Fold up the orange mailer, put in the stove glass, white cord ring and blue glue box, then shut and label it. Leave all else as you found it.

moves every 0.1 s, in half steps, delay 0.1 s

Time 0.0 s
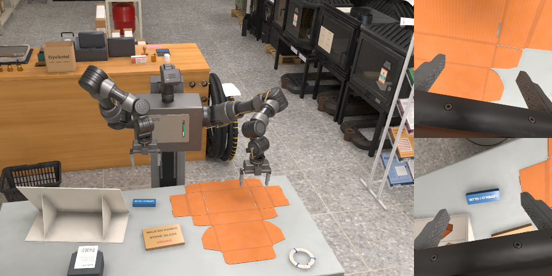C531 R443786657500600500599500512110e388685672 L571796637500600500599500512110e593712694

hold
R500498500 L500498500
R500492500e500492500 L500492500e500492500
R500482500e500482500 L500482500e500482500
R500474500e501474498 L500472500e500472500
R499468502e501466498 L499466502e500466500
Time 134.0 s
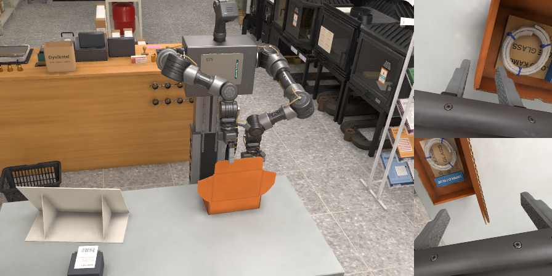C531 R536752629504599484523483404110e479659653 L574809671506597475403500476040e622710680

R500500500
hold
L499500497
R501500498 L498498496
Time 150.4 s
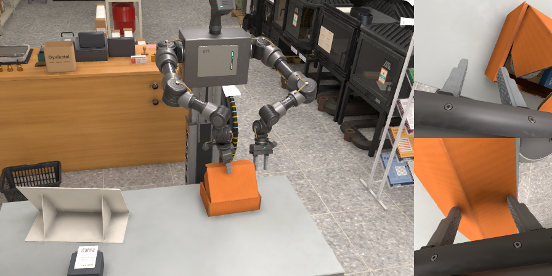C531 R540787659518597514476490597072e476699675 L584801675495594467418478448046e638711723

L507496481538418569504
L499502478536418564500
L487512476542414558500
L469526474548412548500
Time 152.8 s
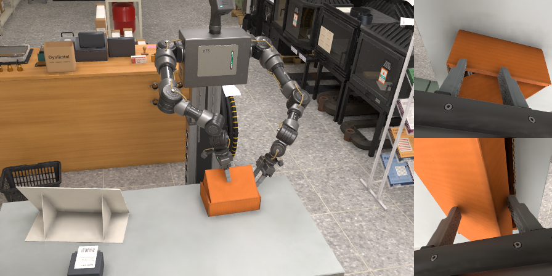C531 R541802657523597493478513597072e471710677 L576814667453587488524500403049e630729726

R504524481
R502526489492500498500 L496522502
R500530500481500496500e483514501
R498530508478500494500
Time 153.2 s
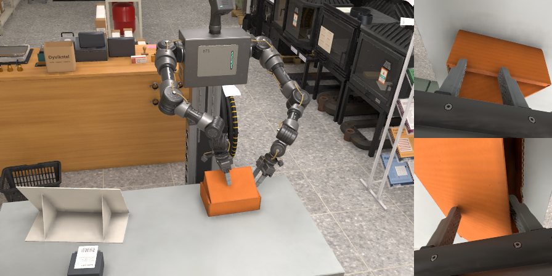C531 R541806656524596486478519596073e470712677 L576814667453587488524500403049e630729726

R494528513481500496500
R496524514497500498500
R497524512512500503500
R498522511523500505500
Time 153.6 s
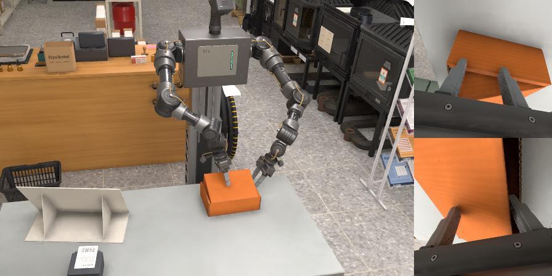C531 R540809658526595480478526594074e468715678 L576814667453587488524500403049e630729726

R498522508529500506500 L497520501
R498520503531500507500 L502512492
R499522502534500509500 L505498484504504498500
R498522499535500507500 L510480483
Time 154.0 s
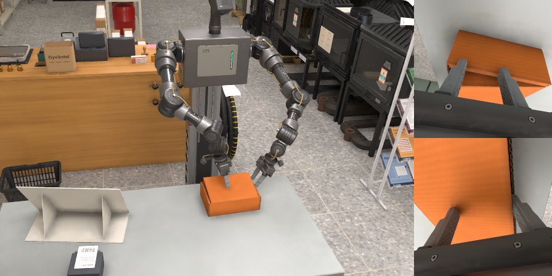C531 R540811659522597495477510597079e473715678 L576814666453588489524500403050e629729725

R497526501535500507500 L511466486503502495507
R497526501 L507464485504500481500
R496524507519502504500 L498472480507502469516
R495518504 L491480472511502455500
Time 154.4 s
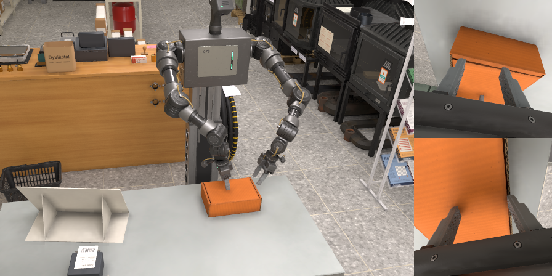C531 R540813659519598507478497597071e479716680 L577807663463593492523501403066e626722720

R493508500508500502500 L490482466513500447506
R474484485503498507500 L489484468514500450500
R451458466499500513500 L493486473511500458500
R425450443494500517500 L498490485507500474500
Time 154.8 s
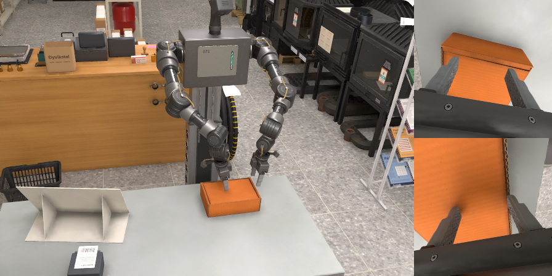C531 R535810656515599508477496597072e478713679 L576804657495600500523502403072e601713709

R409462434491500523500
R412476437489500522500
R433482448491500518500
R460492469
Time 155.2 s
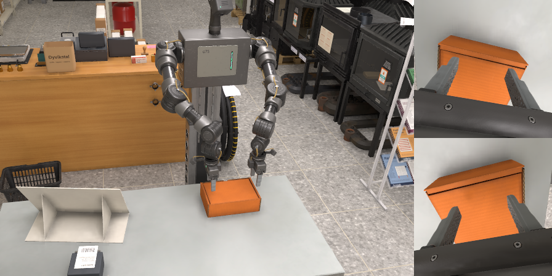C531 R519804644502600502478499597072e475706676 L576803657499600501523501403072e596712708

R485496486498500503500
hold
hold
R501500503 L500500500
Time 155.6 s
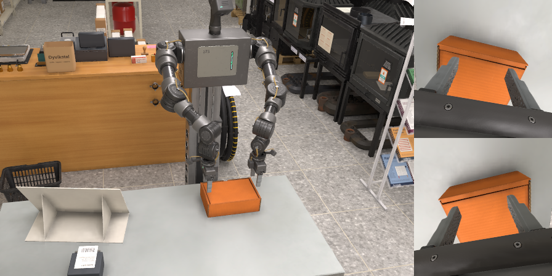C531 R517803642500600501478499598072e475706676 L575803656500600501523501403072e596712708

hold
hold
hold
hold
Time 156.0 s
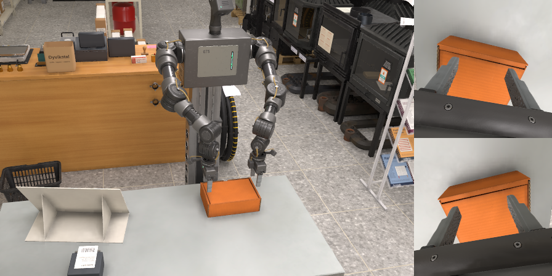C531 R517803642500600501478499597072e475706676 L575804656499600501523501403072e596712707

R496526500499498502500 L500526500498502499500
R493550500 L499550497497502498500
R495552501 L498550499
R497534498 L498532496
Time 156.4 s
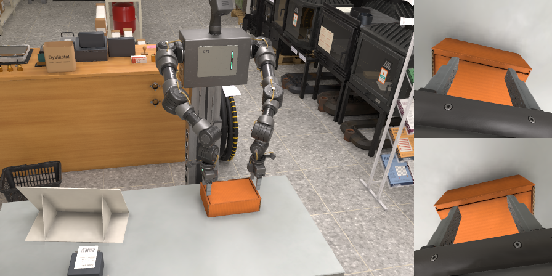C531 R516811642499600501477499597072e477711678 L575811656500600500522500402072e591717708

R498520499 L500520500
R501514503 L499514502
R502510501 L502512501
R502514501 L500514500
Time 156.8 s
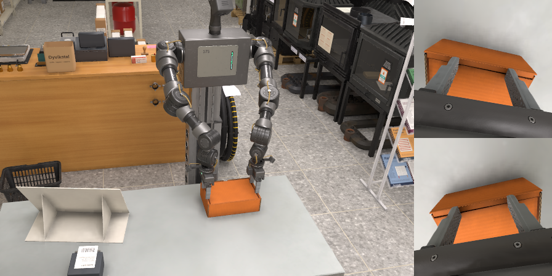C531 R516813642500600500477500597072e479713679 L575813656500600500522500402072e588718709

R499518502500500500500 L500518500
R499522502 L500524500
R499528502 L500528500
R499532502 L502532501
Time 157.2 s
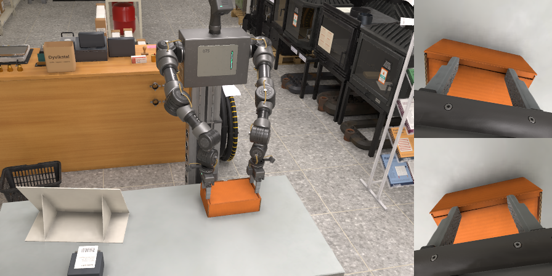C531 R516814642500600500477500597072e480713679 L575813656500600500522500402072e583718709

Le501514505
R499530502 L500530500
R500518500 L500518500
R500500500e485488493 L500500500
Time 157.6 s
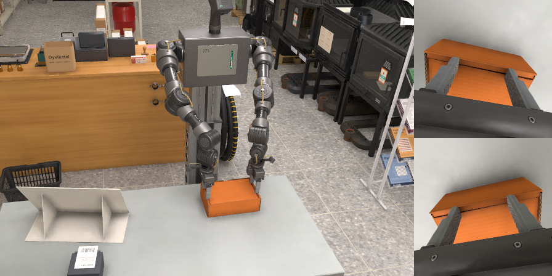C531 R516814642500600500477500597072e480713679 L575813656500600500522500402071e584718709

R500472500e476468486 L502472501
R500446500 L502446501
R501450503 L502448501
R499474506
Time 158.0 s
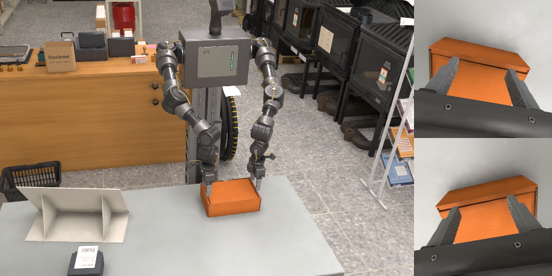C531 R516806642500600500477500597072e475707676 L575806655501600500522499402072e595713708

L498496503
hold
hold
hold
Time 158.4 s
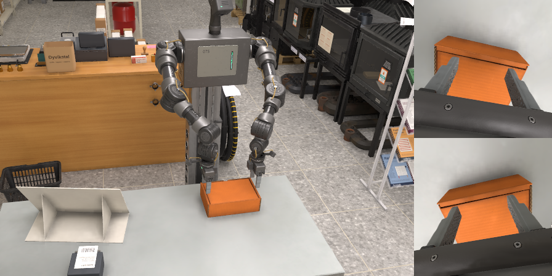C531 R515806642500600500477500597072e475706676 L575806656500600500522500402072e595713708

hold
R501500503 L501500503
hold
hold
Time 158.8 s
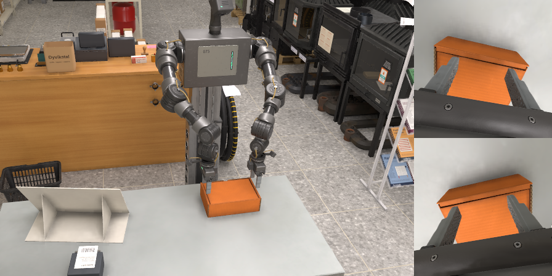C531 R516806642500600500477500597072e475707676 L575806656500600500522500402072e595713708

hold
R502500501
hold
R488496512497488501500 L511500502492498502491
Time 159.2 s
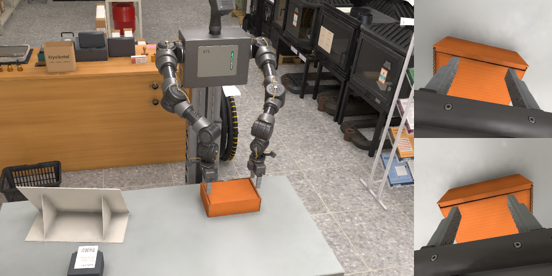C531 R516806642500600500477500597072e475707676 L575806656500600500522500402072e595713708

R466490526493468503500e442494488 L528496496476492504500
R447484538491454507500e413498490 L545490492464488506500e644524545
R443480545489444507500e408494494 L551484489455486508490e643534561
R426476556485430510500e400476496 L567478486445482509500e649540585
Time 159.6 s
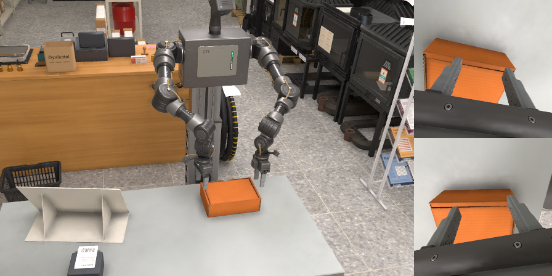C531 R507803649497600494451504587072e460705675 L583804654498598478529480406053e619717715

R410470567481414512500 L579472485434478512491e653540606
R403468575481408512500 L584470485429478513500e640538620
R404468578481406512500 L584470488428478515492e614550629
R404468578483406513500 L583468490429478513500e581568633
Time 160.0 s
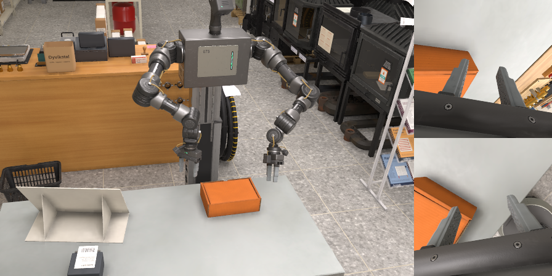C531 R488797663498597477408507540072e438697676 L599798651496577436545444431036e647725737

R408470575483410513500 L582468491433478511494e547578624
R418474567484420511500 L577470493438480509500e520568594
R433480553488436509500 L565474493449482507500
R461490530494462506500 L540484496467490504500
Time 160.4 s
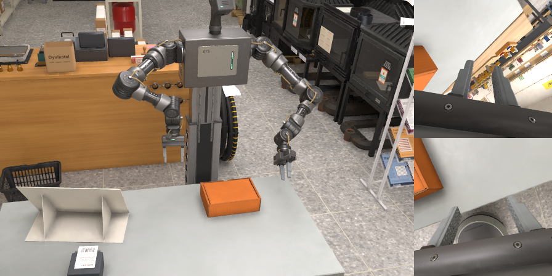C531 R472791677506594467401501484072e416694683 L614792649503545411558427464030e653737756

R487498511499484502500
hold
hold
hold
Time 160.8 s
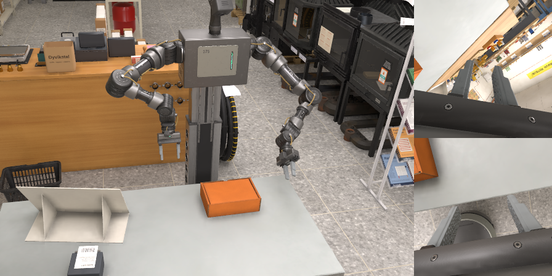C531 R471791678508594467403500477072e412694685 L616792649504540408559425470030e653739758

hold
R497498501
R496500500 L496498500
hold
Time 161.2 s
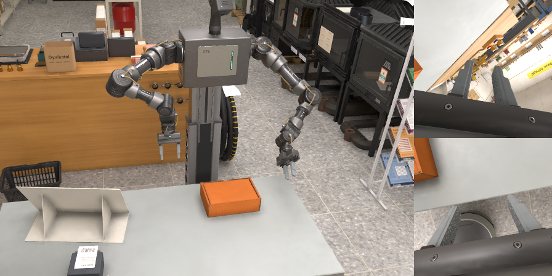C531 R470791678508594467403500477072e412694686 L616791649504540408559425470030e653739758

hold
hold
hold
B501500498
B505500491
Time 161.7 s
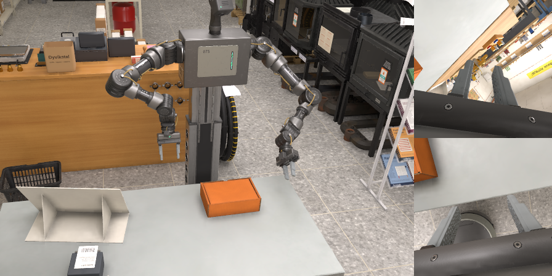C531 R470791678508594467403500477072e412694686 L615791649504540408559425470030e653739757

B512500481
B520500472
R496502495 L495504492 B526499467
B531499460
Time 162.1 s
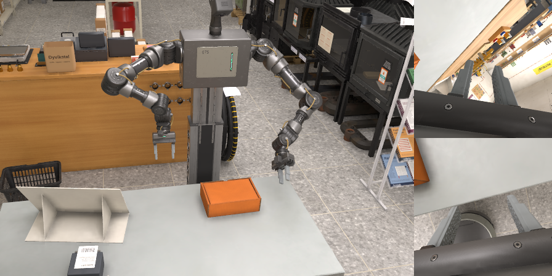C531 R460790676505594466401500486072e403694689 L602791633495539408556425465030e649739738

B537499452
R499500502 B542499444
L498500499 B546498436
B549498428
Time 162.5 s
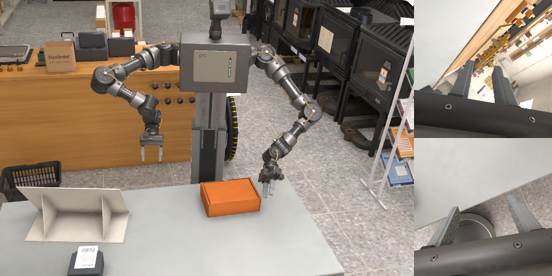C531 R443790671499594466400500503072e388694693 L576791605480539410549425456030e639739700

L495500497 B552497423
R496502500 B555497419
B555497417
B556496415
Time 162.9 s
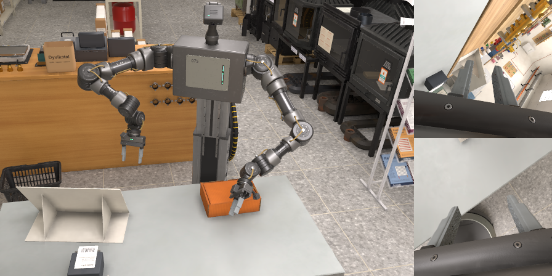C531 R417791669491594467403500526072e370694704 L532792574460540417538425446030e616739653

B555496415
L496498502 B553496420
B551497423
B549497426
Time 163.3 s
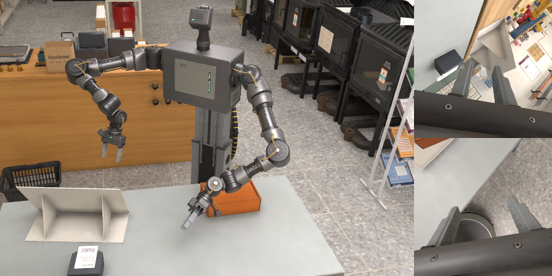C531 R392791674484594470412500548072e354694719 L480792555442540429524425438030e581739611

B545497432
B540497437
L502498501 B534498447
B529498457
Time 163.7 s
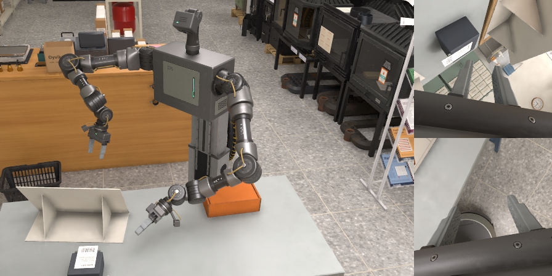C531 R374791682479594474422500563072e345694734 L438792549430540441512425435030e548739586

R503498499 L506498501 B523499467
B517499474
B510499486
R504498500 L506498501
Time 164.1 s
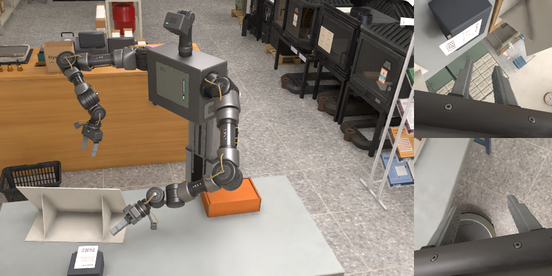C531 R366791686477594475427500569072e341694739 L422792548426540446507425434030e533739577

hold
hold
hold
L498500499
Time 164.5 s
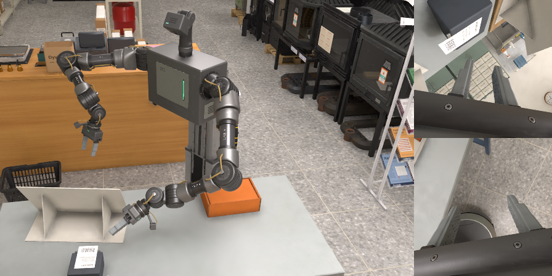C531 R367790686477594475427500569072e341694739 L422791548425539446507425435030e533739577

hold
hold
hold
hold
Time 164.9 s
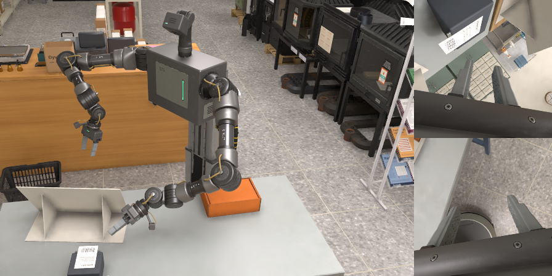C531 R367791686477594476428500569072e341694739 L421791548425540447507425435030e533739577

L492536502500502500510 B500500500
L480574502500504500515
L467594504500504500500
L462586501
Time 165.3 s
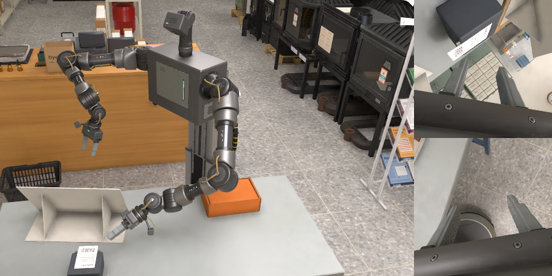C531 R367791686476594476428500569072e341694739 L418803548424540448506425434045e527745581

L465570500500502500500
L469554500
L482530499
hold
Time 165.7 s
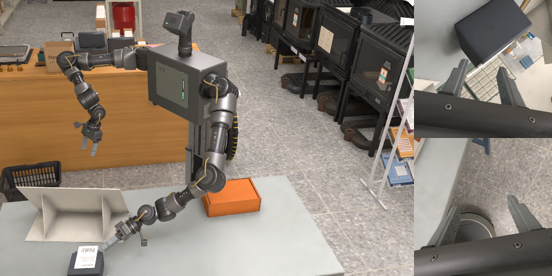C531 R367791686477594475428500569072e341694739 L412815549424539449505425434045e517751588

L501500498
hold
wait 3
L499500497
hold
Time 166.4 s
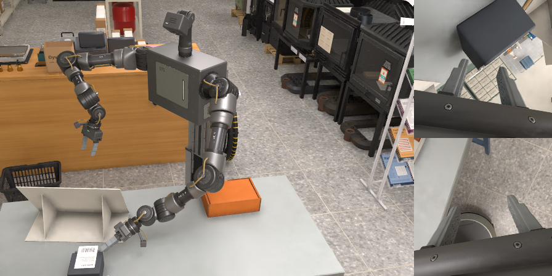C531 R367791686477594475428500569072e341694739 L412815548424540449505425434045e517751588

L499500497
hold
hold
hold
L472502500500498500500
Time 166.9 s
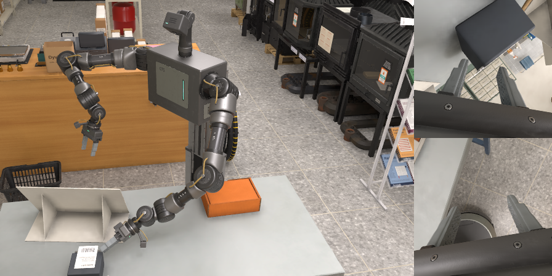C531 R367791686477594475428500569072e341694739 L412815548424540449505425434045e517751588

L444504496e437500516
L432502496
L445500495498500499485
L467498501
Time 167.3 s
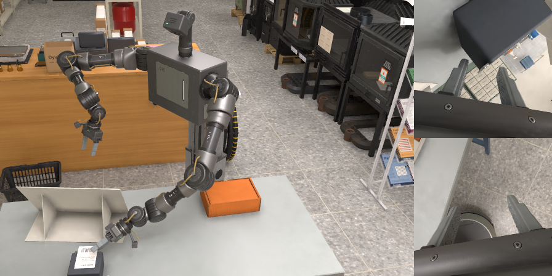C531 R366791686477594475428500569072e341694739 L400815547424539448505424435045e504751592

L491494504500498500467
L503492507
L503492502500500500482
L499496509
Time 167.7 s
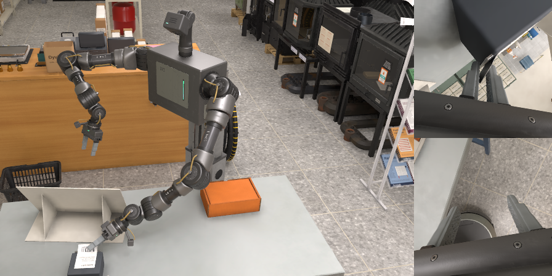C531 R367790686476594475428500569072e341694739 L399814548424539447506424435009e503751592

L497494512
L498492515
L497490517
L498490515
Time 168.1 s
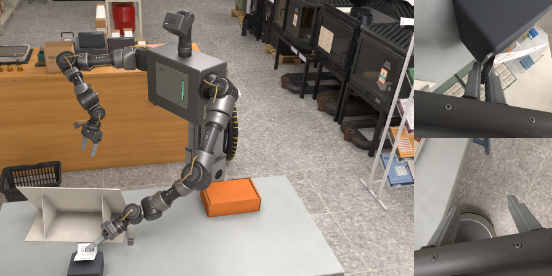C531 R367791686477594476428500569072e341694739 L399812549425538446507423436000e504751591

L500500512
L499490497
L500480493
L502482497
